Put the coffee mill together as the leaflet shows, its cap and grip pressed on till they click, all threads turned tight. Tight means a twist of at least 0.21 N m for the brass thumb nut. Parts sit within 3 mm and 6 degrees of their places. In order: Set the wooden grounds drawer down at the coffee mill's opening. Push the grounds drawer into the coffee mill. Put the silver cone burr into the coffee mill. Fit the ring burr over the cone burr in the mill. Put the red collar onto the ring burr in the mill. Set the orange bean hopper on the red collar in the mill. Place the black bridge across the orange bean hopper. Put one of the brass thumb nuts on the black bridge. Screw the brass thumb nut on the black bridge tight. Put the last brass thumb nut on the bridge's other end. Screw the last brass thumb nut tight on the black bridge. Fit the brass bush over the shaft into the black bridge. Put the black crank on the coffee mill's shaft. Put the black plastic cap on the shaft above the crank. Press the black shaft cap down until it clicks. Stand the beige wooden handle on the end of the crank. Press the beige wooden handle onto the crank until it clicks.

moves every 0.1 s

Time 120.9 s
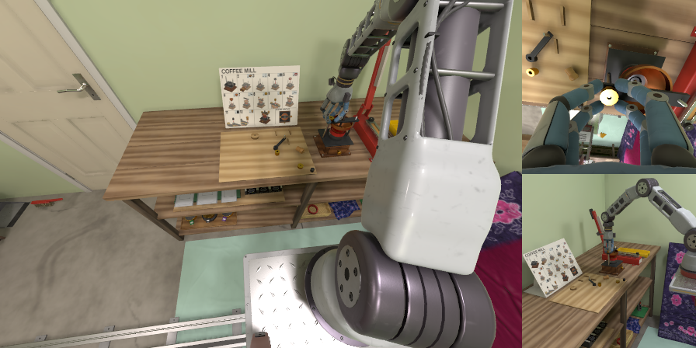C554 R579619416500600500593500537016t518484646i518516647m482516647r482484647e563505338 E494554

R500500500500438500500
R500500501499437501500
R500500500499437501500
R500500500500437501500
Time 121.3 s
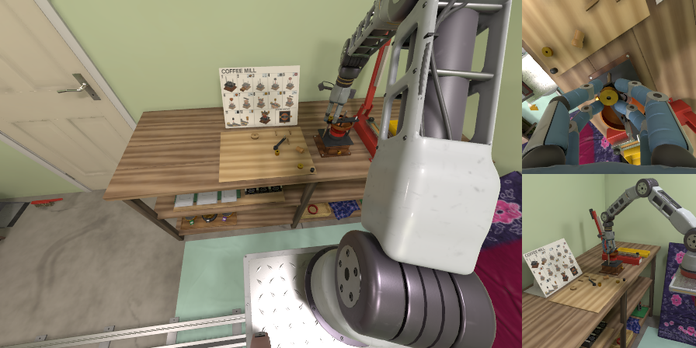C554 R579619416500600500530500595016t518484646i518516647m482516647r482484647e563505339 E494554

R500499500500437501500
R500500501500437500500
R500500501500437500500
R500499500500437501500
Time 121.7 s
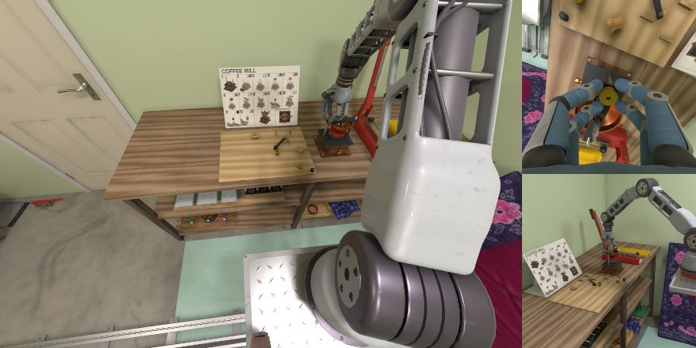C554 R579619417500600500444500583016t518484646i518516647m482516647r482484647e563505339 E494554

R500500500500438501500
R500500500500438500500
R500500500500437500500
R500500500500437500500
